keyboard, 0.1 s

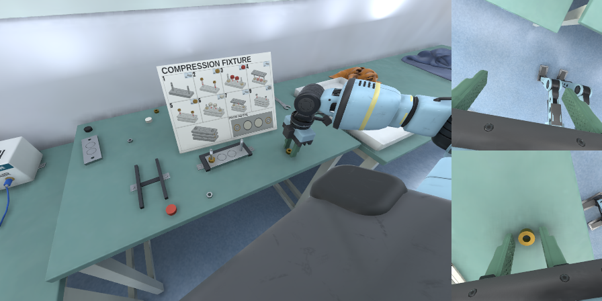R 241 462 446, 1 100 1, 26 1 -97, 37. L -430 304 -108, 0 100 0, 83 0 56, 110. Base. Head -34 46. Camera 477, 0 72 69, 100 0 0

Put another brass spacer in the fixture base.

R> f1
